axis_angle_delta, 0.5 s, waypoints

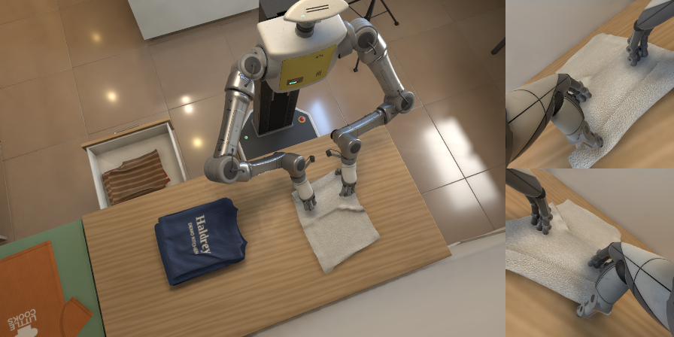R 522 -105 819, -3 8 -100, 100 9 -2, 89, tips 10 0 134, 25 102 135, 6 109 135, -12 103 131. L 522 60 820, -3 -9 -100, -100 9 2, 84, tips 10 -1 134, 25 -102 136, 7 -101 135, -11 -102 131. Base. Camera 859 -488 2459, -31 11 -94, 33 94 0

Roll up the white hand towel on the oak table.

right position: -0.1 0.0 0.1; rotation: -0.07 1.00 -0.04 0.5; gripper: 8.6; thumb: 0.0 0.0 0.0; index: 0.0 -0.3 0.0; middle: 0.0 -0.5 0.1; ring: 0.0 -0.2 0.0
left position: -0.1 0.1 -0.3; rotation: 0.09 0.99 0.07 0.4; gripper: 8.8; thumb: -0.1 0.1 0.0; index: 0.0 0.1 0.0; middle: 0.0 0.0 0.0; ring: 0.0 0.2 0.0
base: 0.0 0.0 0.0
